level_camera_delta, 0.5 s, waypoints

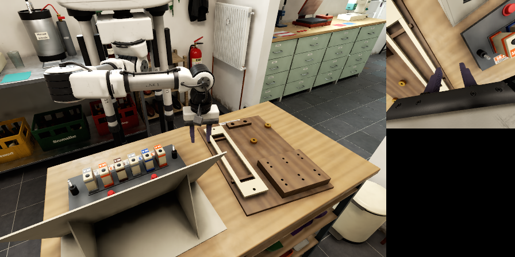R 20 459 560, 0 100 1, -99 0 -11, 43. Base. Camera 579, -1 60 80, 100 1 0

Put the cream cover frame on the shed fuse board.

R612536510499479500555 B500500500
